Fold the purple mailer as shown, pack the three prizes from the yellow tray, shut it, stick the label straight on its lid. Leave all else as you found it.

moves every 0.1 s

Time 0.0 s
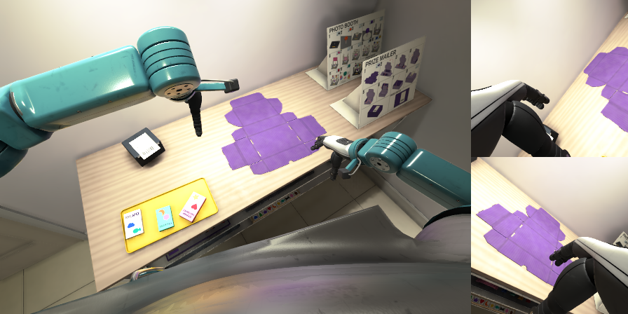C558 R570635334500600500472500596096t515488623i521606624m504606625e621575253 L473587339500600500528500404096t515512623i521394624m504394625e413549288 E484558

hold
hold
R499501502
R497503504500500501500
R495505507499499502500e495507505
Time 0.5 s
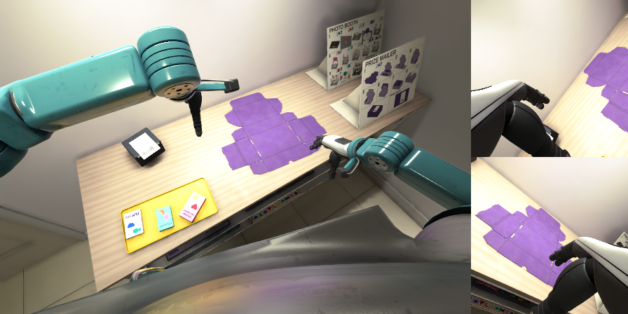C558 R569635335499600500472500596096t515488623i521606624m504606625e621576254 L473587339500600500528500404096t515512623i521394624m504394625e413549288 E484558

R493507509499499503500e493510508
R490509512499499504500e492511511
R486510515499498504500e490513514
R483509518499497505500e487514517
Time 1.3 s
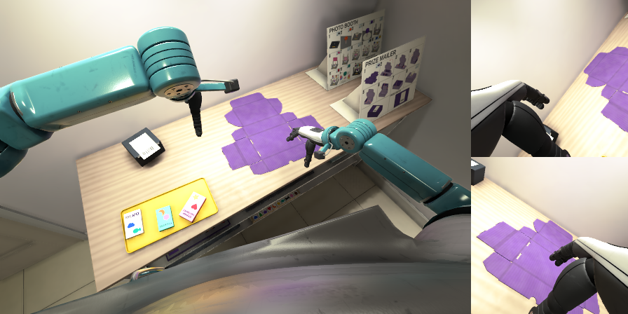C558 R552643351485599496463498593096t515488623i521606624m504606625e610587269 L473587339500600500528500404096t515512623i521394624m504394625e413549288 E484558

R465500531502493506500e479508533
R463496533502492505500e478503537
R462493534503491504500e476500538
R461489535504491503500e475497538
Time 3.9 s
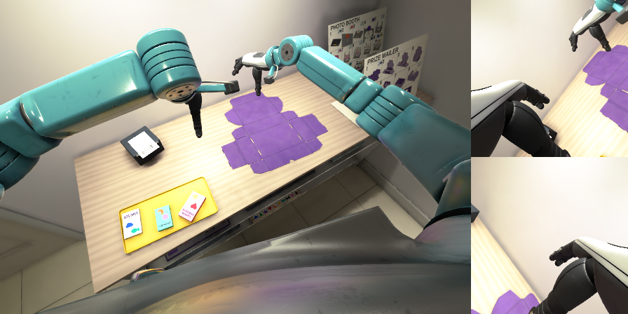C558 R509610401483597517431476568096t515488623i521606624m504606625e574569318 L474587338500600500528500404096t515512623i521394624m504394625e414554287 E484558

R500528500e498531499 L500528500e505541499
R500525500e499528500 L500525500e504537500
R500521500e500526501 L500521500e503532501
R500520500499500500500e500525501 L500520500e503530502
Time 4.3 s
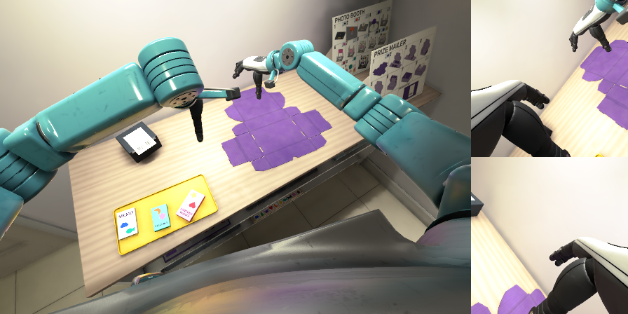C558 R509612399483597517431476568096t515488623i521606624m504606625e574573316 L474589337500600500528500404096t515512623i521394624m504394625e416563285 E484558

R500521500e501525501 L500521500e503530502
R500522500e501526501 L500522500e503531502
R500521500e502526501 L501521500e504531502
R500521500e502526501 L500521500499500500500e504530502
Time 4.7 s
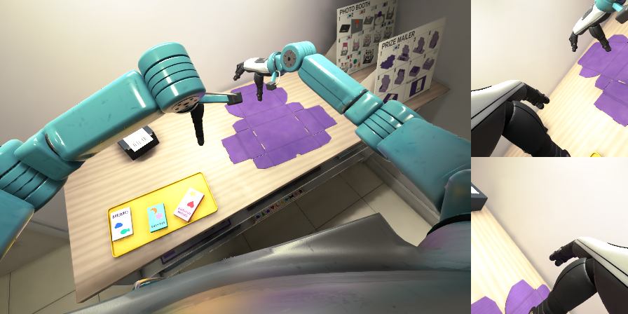C558 R510612397483597516431477568096t515488623i521606624m504606625e575574314 L475589334500600500528500404096t515512623i521394624m504394625e418566283 E484558

R500520500e502525501 L500520500e503529503
R500519500e502525501 L500519500e504529503
R500519500e502525501 L500520500e504530502
R500519500e502525501 L500520500e505531502
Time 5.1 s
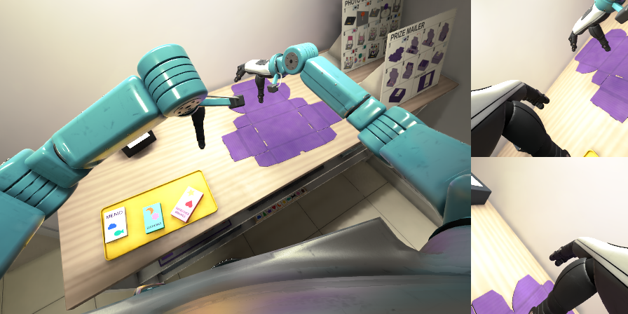C558 R511612394483597516431476568096t515488623i521606624m504606625e577576311 L476589331500600499528499404096t515512623i521394624m504394625e420569281 E484558

R500520500e502526501 L500520500e505531502
R500517501501500500500e502526502 L500517500e502526505
R500512500e503523502 L500512500501500500500e499517508
Re501514501 L501505499e498506506
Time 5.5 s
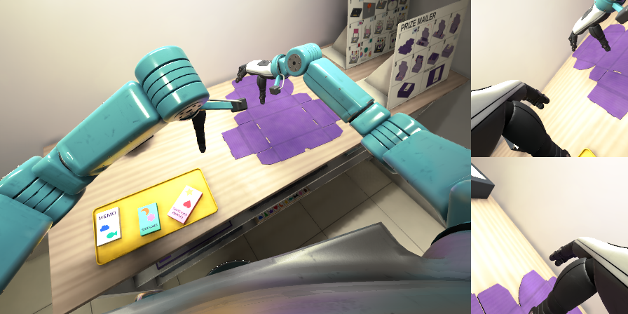C558 R512610391483597517431476568096t515488623i521606624m504606625e579577309 L477587328500600500528500404096t515512623i521394624m504394625e422571280 E484558

R500500500
hold
L500501500
hold
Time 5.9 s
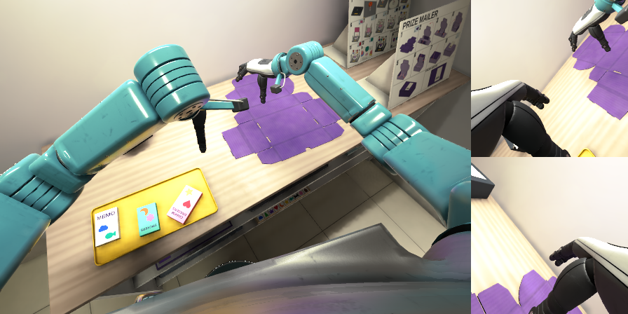C558 R512609390483597517431476568096t515488623i521606624m504606625e578578309 L477586327500600500528500404096t515512623i521394624m504394625e422570281 E484558

hold
B500497501
B498490503
B497481506
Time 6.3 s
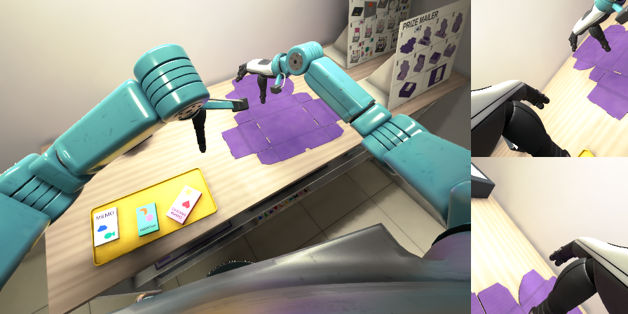C558 R512609390483597517431476568096t515488623i521606624m504606625e579578309 L477586328500600500528500404096t515512623i521394624m504394625e423570281 E484558

B496471509
B495463511
B493456514
B492449516
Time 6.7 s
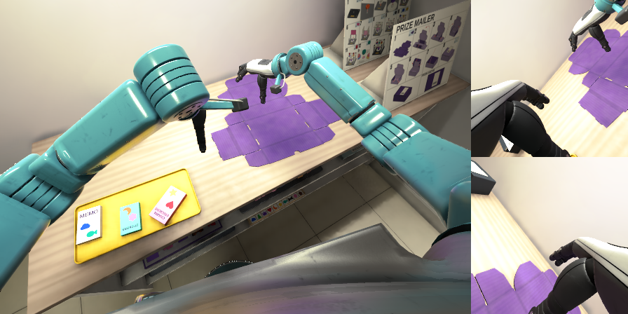C558 R512609390483597517431476568096t515488623i521606624m504606625e579578309 L477586327500600500528500404096t515512623i521394624m504394625e422570281 E484558

B492444517
B492439518
B491436520
B491434521
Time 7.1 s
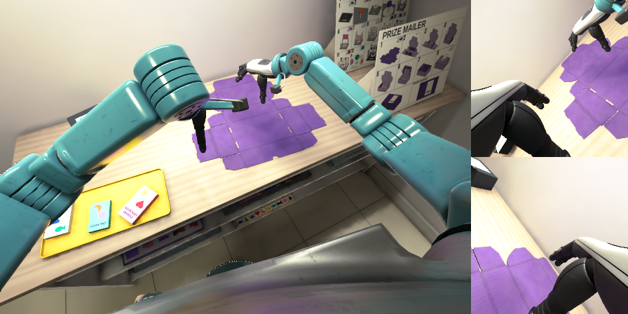C558 R512609390483597517431476568096t515488623i521606624m504606625e579578309 L477586327500600500528500404096t515512623i521394624m504394625e422570280 E484558

B491433521
B491434521
B491436520
B491438519
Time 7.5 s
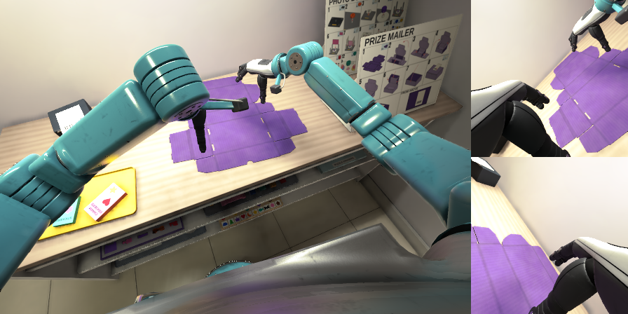C558 R512609390483597517431476568096t515488623i521606624m504606625e581578310 L477586327500600500528500404096t515512623i521394624m504394625e425570280 E484558

B492442518
B493448516
B494455514
B494462512
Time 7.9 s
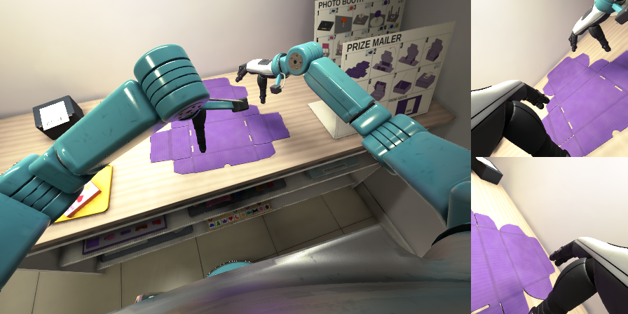C558 R512609390483597517431476568096t515488623i521606624m504606625e578578309 L477586327500600500528500404096t515512623i521394624m504394625e422570280 E484558

B495469510
B497477507
B498486504
hold
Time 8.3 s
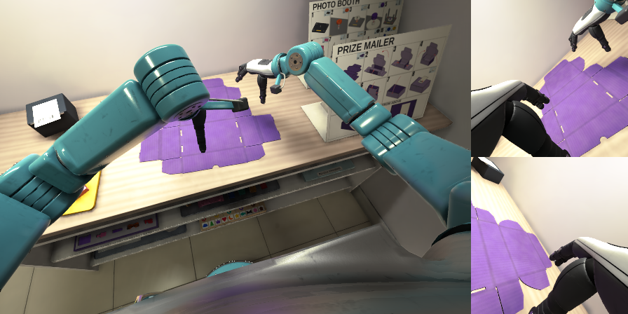C558 R512609390483597517431476568096t515488623i521606624m504606625e578578309 L477586327500600500528500404096t515512623i521394624m504394625e422570280 E484558

hold
hold
hold
hold
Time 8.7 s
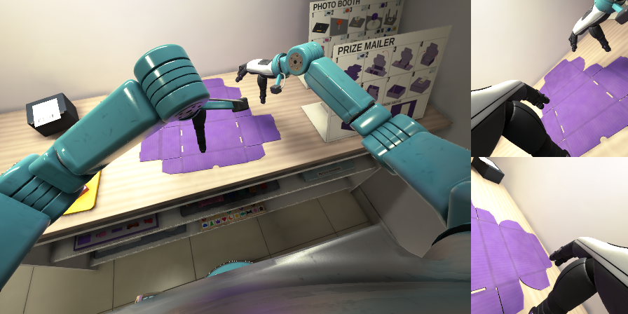C558 R512609390483597517431476568096t515488623i521606624m504606625e578578309 L477586327500600500528500404096t515512623i521394624m504394625e422570281 E484558

hold
hold
E510498
E534495
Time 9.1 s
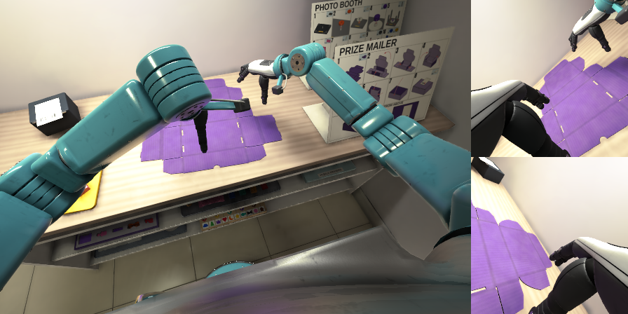C558 R513609390483597517431476568096t515488623i521606624m504606625e579578308 L478586328500600500527500404096t515512623i521394624m504394625e422570281 E485557

E561491
E576489
E568490
E543493
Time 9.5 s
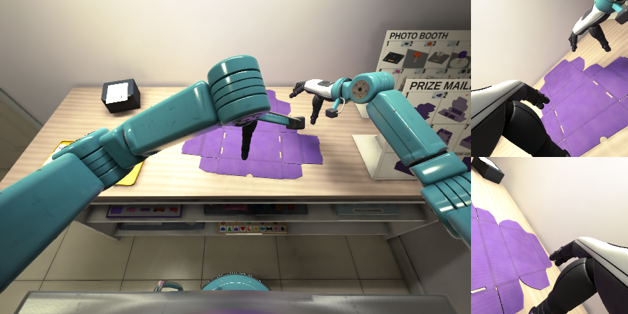C555 R560610378489597521455476586096t515488623i521606624m504606625e598578280 L507587329500600500497500400096t515512623i521394624m504394625e440571301 E502555

hold
hold
hold
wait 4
L500503502500502500500
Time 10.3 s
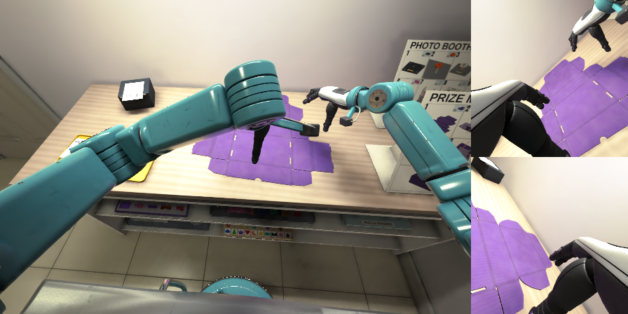C555 R566610375490597522459476588096t515488623i521606624m504606625e599579275 L511587329500600500492500400096t515512623i521394624m504394625e443571304 E505554

L499508506499505500500
L497514510498509500500
L496520514497513500500
L494526518497516499500
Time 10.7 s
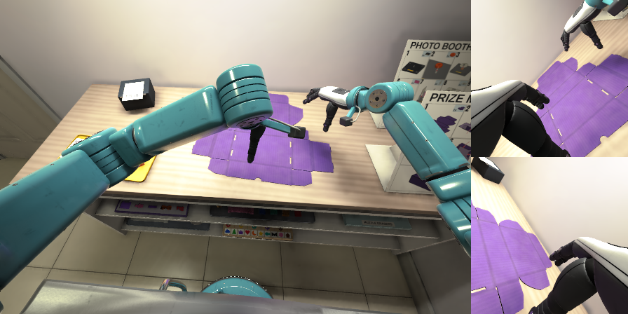C555 R566610375490597522459476588096t515488623i521606624m504606625e599579275 L510593332500600497480497402096t515512623i521394624m504394625e438573303 E505554

L490530521498518497500
L486531523500520496500
L482531525502520495500
L477529526505518494500e462504488
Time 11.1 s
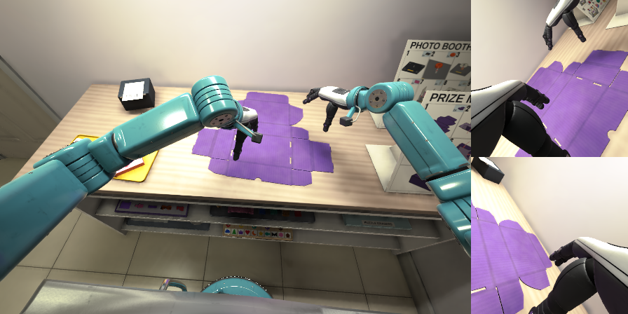C555 R566610375490597522459476588096t515488623i521606624m504606625e599579275 L506604340502600495456497410096t515512623i521394624m504394625e425577299 E505554

L473526526507516493500e462502487
L471523525509514493500e465502485
L470518524510511494500
L471513521511508495500
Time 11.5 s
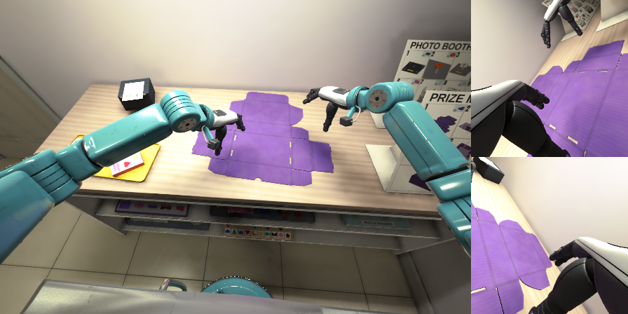C555 R566610375490597522459476588096t515488623i521606624m504606625e599579275 L493616353512599506436513424096t515512623i521394624m504394625e410577293 E505554

L475509517510505496500
L481506512508503498500
L487503508505502499500
hold
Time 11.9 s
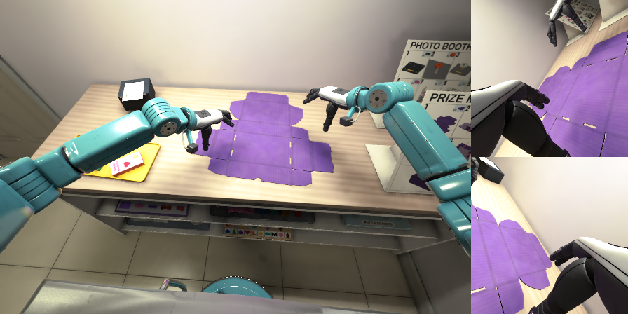C555 R566610375490597522459476588096t515488623i521606624m504606625e599579275 L485618359516597517433523430096t515512623i521394624m504394625e403577289 E505554

L499501501
hold
hold
R499519513 L500509500
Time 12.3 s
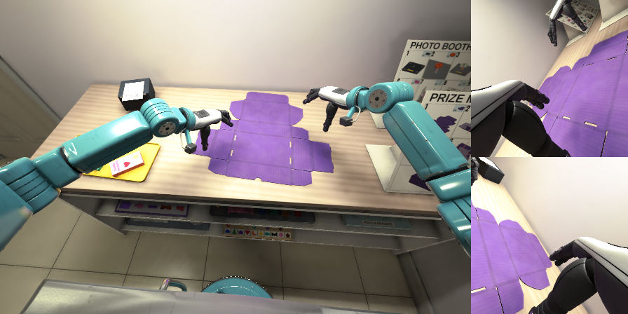C555 R566611376490597522459476588096t515488623i521606624m504606625e599579275 L484619360517597517433524430096t515512623i521394624m504394625e403577289 E505554

R498537525500499500500 L500519499
R498542527 L499523500
R499535522 L499520500
R499529513 L500518499
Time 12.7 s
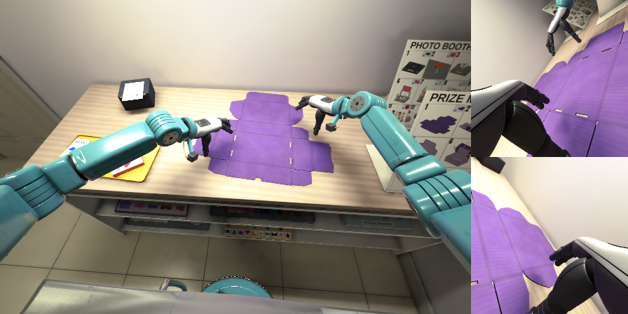C555 R565627386489597521458476588096t515488623i521606624m504606625e588578284 L484628359517597517432524430096t515512623i521394624m504394625e404580288 E505554

R500524506 L500517500
R500518503 L500515500
R500513501 L500513500
R500507500 L500508500
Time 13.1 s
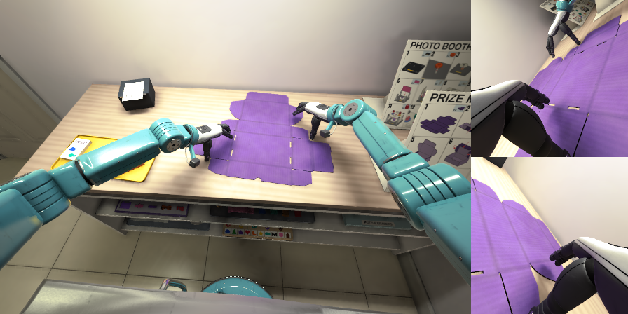C555 R565634387490597522458476587096t515488623i521606624m504606625e582577287 L484634359517597517433524430096t515512623i521394624m504394625e406582287 E505554

hold
hold
R497502497 L502501501
R492502493500499500500 L502502499
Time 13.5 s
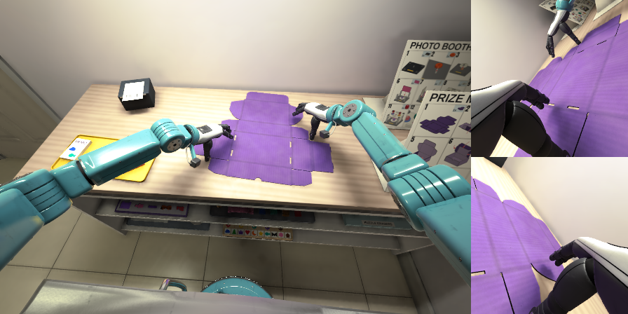C555 R564634386490597522458476587096t514488623i521606624m504606625e582578287 L484634360517597517432524430096t515513623i521394624m504394625e407583287 E505554

R486502486500498500500 L495501487501499500500
R480502479500497501500 L485501473501497500500
R477502475500497501500t503500500 L480502466500496500500
R477502476500497501500 L481502467500496500500
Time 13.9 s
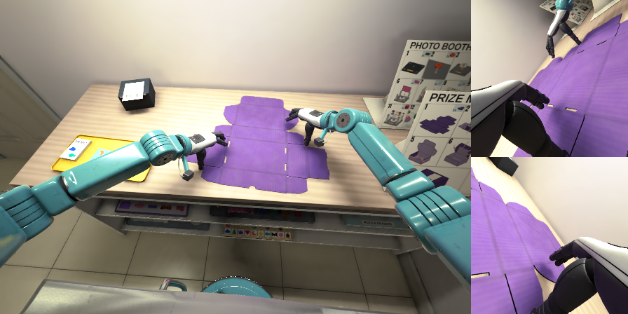C555 R556634378489597521454476586096t513488623i521606624m504606625e587584280 L479634349516597518435524428096t514512623i521394624m504394625e400585280 E505554

R478502477500497500500 L482502468500497500500t502500500
R478502476500497500500t504500500 L482502468500497499500
R477502476500497501500 L481502468500497499500t502501500
R479502477500497501500t505500500 L483502469500497500500e480496475
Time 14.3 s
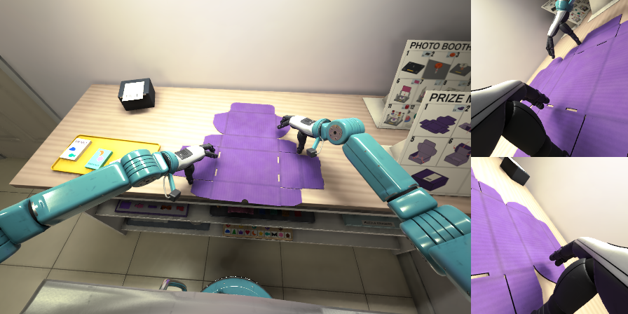C555 R547634368488597521450476583096t514488623i521606624m504606625e589589273 L471634336515597519438524425096t515512623i521394624m504394625e391585268 E505554

R485502484 L489502480
R492502492500499501500 L495502491t502501500
R496502497
Rt504500500
Rt505501500
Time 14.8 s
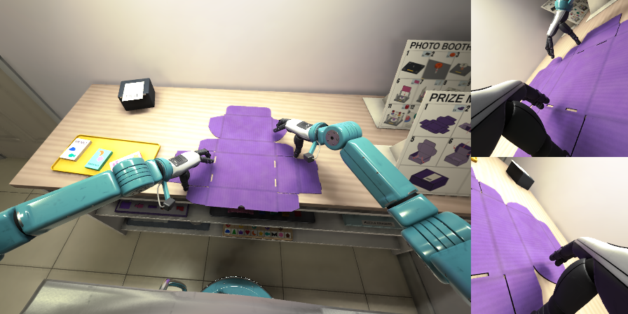C555 R544634365488597520449476583096t514487622i521606624m504606625e590591270 L469634332515597519439524425096t515513623i521394624m504394625e387584265 E505554

L500502499500499499500
Rt506501500
Rt507501500
Rt507502500 Lt502499500m500501500
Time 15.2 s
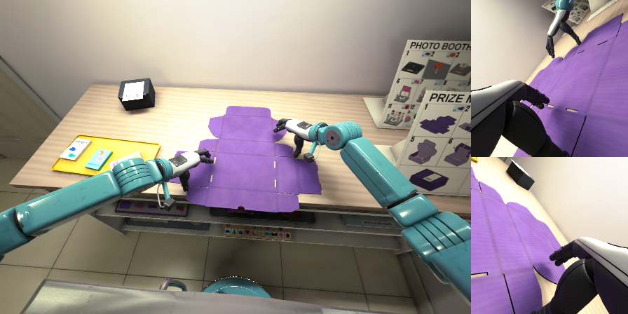C555 R544634365488597520449476583096t517488622i521606624m504606625e590591270 L469634332515597519440524424096t515513623i521394624m504394625e387584264 E505554

R501494500500501501500t507503501 L498493501500501500500t501494502i500506501m500506500
R505481502500503501500t506504501 L496481503500502500500t501488502i500511501m500512500
R504478502501502500500t503502501 L497477503501502499500t500483502i500512501m500512500
R499488499500499499500t496498501 L499485501501502499500i500512500m500512500
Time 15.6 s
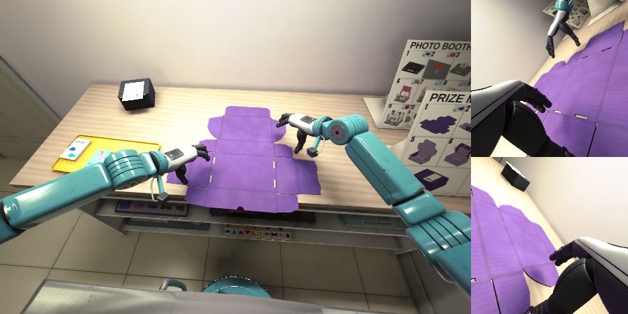C555 R546628366488597521450476583096t522491623i521606624m504606625e592590270 L468627333516597519438524426078t516499625i521407626m504406625e385580266 E505554

R492498495499496498500t494496500 L500493499t499491499i500511500m500512500
R486500492499492497500t494497500 L501496498501502499500t500491499i500511500m500512500
R480500489499489497500 L501497497501502499500t500490500i500511500m500512500
R477501487499487496500t498500500 L501497496501502499500t500488500i500511500m500512500
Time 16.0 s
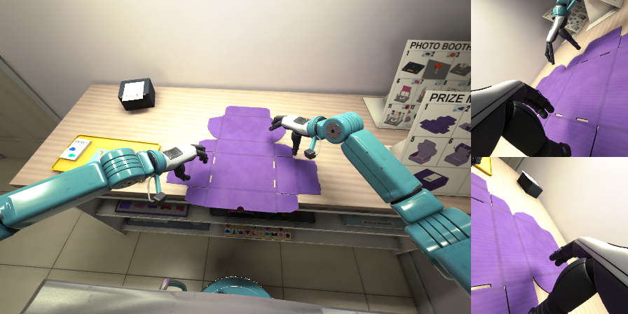C555 R539628362490598518439480577096t516488623i521606624m504606625e591589271 L468626332517597520436526428052t515488624i521421626m504421625e384579266 E505554

R473502485498484495500 L502497494501501499500t500489500i500507500m500505500
R470502483498483495500 L503497493502501498500t500492500i500506500m500505500
R469502483498483495500 L504498492502502498500t500497500m500503500
R469503482498482494500 L505498491503502497500t500501500i500501500m500501500
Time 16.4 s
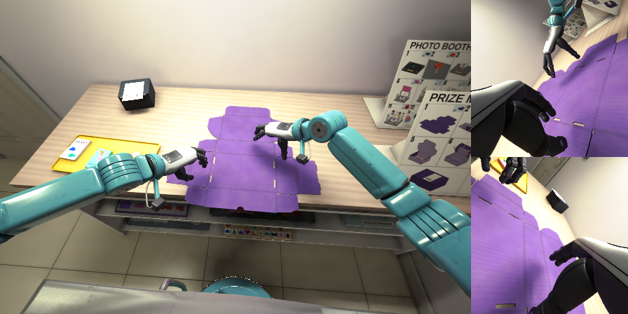C555 R527629354494599513421487560096t515488623i521606624m504606625e588588274 L470624329520595522435530430036t515479625i521428626m504427625e383579264 E505554

R470502483498483494500 L505499490503501497500t501492498i500507498m500503499
R471503483498484495500 L506499488503501497500t500498500i500501500m500501500
R475503485498486496500 L507499487503501497500t500494499i500504499m500503499
R479503488498488496500 L508499486504501496500t499502501i500497501m500500501
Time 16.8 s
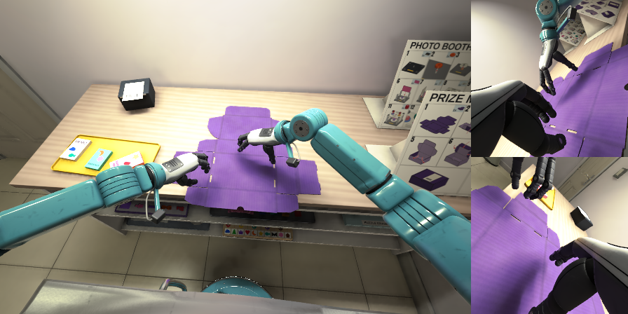C555 R515630347499599510409495540096t515488623i521606624m504606625e583587278 L473624324525593526436536433029t515475624i521432625m504429625e382581259 E505554

R483504491498490497500 L509499484504501496500
R489504494499493498500 L510499482504501496500
R494505496 L511500481504501496500
R498508499 L512500480505501496500t500501500
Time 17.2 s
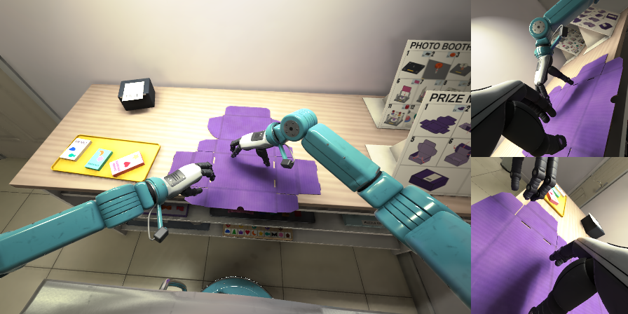C555 R511632345501600509405498532096t515488623i521606624m504606625e579586280 L477623316531590532437544436033t515477625i521429626m504429626e383585252 E505554

R500512500500500500500 L513500478505500495500
R500515500 L514500477505500494500
R500517500 L515501475506500494500
R500518500 L516501474506500495500
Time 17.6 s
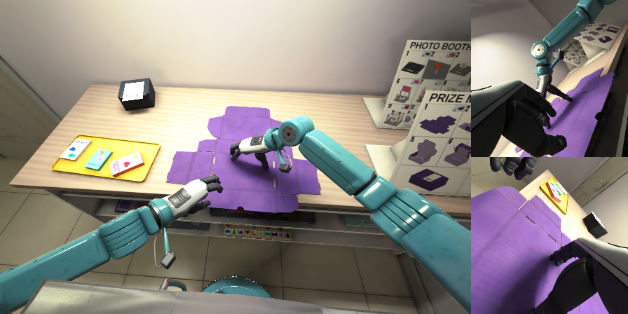C555 R511637345500600509405497532096t515486623i521606624m504605625e578588280 L483623308537585538440553440034t515478625i521429626m504429626e387591240 E505554

R501517499 L513501480504500496500
R502517499t500503501 L506501492
Rt500505502m500503501
Rm499505501
Rt500507502
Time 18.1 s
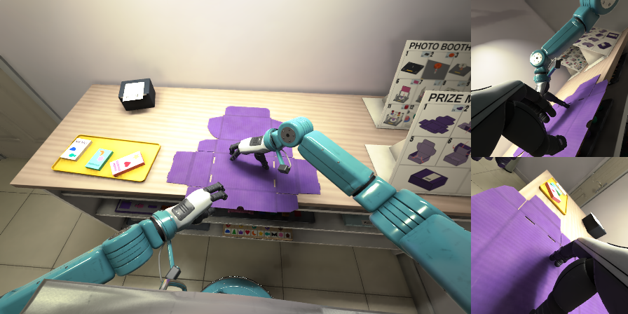C555 R510637346499599511406496532096t515484622i521606624m505603625e577588280 L486623303540582541442557442034t515478625i521429626m504429626e391594233 E505554

Rt500508503m499506501
hold
Rt501509503m499507501 L500501503
Rt501510503m499507501 L500501504
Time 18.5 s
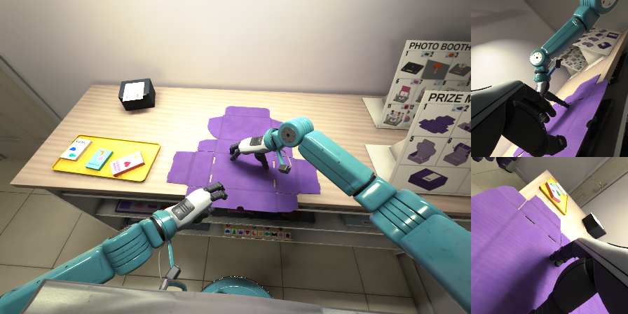C555 R510637346499599511405496532096t515485622i521606624m505604625e577588280 L486623303540582541442557442034t515478625i521429626m504429626e390594233 E505554

Rm499508500
Rt501510503 L500501502
Rt500511503m499508500
Rm499506500 L499504502501500499500t500498500i500501500m500501500
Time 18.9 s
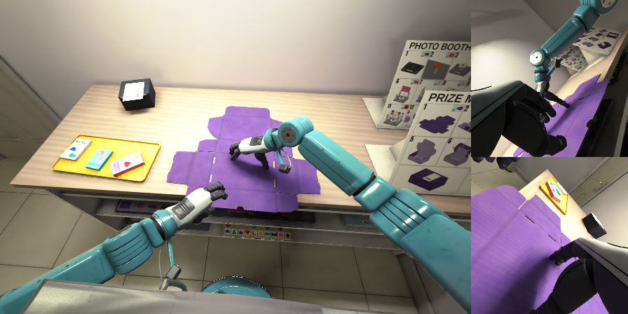C555 R511637346500599510406496533096t515485622i521606624m504608625e577588280 L486623303540582541442558442034t515478625i521429626m504429626e391594233 E505554

Rt500512504 L498519502504500496500t501494499i500504499m500503499
Rt500513504m499504500 L496535502506501494500t500499500i500501500m500501500
L497538504506501494500i500501500m500501500
Rt500514504m500500501 L498532509505500495500t500502500
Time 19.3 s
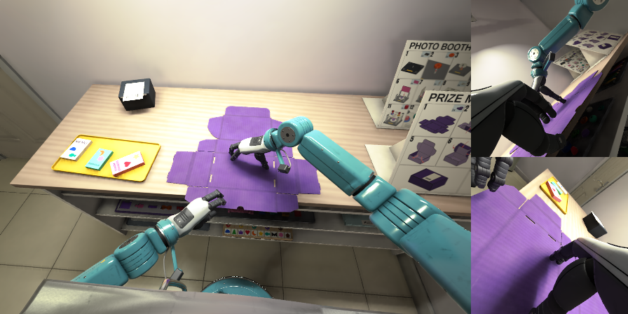C555 R511637346500599510406497533096t515485622i521606624m503612625e577588280 L486636305547575547447567448030t515476624i521431625m504430626e397598224 E505554

Rm500498501 L500518518
Rt501514504m500497501 L502503524
Rt501515504m501495501 L502485520499500501500
Rm501494502 L502473513498500502500
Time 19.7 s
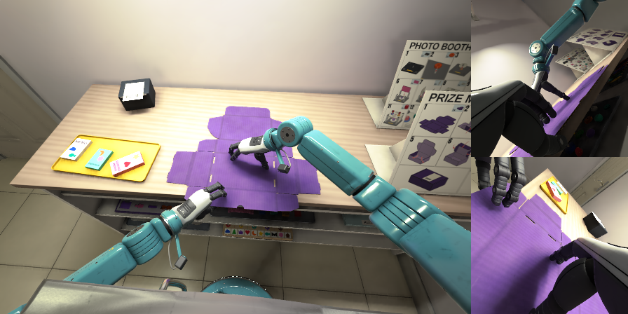C555 R510637346501599510406497533096t515485622i521606624m503612624e577588280 L486636311548574548448568448032t516478624i521431625m504431626e399600229 E505554

Rt501516504m501493502 L502469513497500502500t499498500
Rm501492502 L502471518497500502500t498495500
Rt501517505m502491502 L502476524497500503500t498493500
Rt501518505m502490502 L503482528497500503500t498491499e490487546
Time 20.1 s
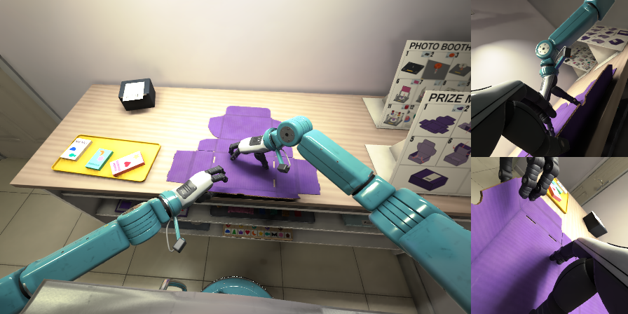C555 R510637346501599510406497533096t515485622i521606624m503612624e577588280 L487625319544578544445563445037t516482625i521431625m504431626e393596242 E505554

Rm502489502 L504489532497500503500t498489499e495488545
Rt500518505m502488503 L503498534497500503500t498488498e501491540
Rt500518505m503487503 L504506533497501503500t498488498e506494533
Rt500519505m503486503 L503511531498500503500e508496527
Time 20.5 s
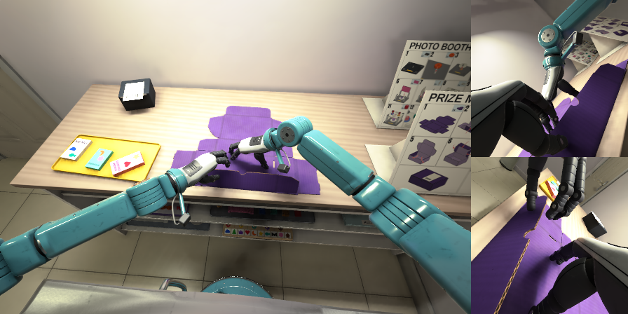C555 R510637347501599510406497533096t515486622i521606624m503611624e577588280 L488624331541582541442558442031t516477625i521431625m504431626e393592259 E505554

Rm503485503 L502508521499500502500t498489498e506498517
Rm503485502 Lt497493498
Rt500519504m503485502
Ri501500500m503485502 Lt496496499
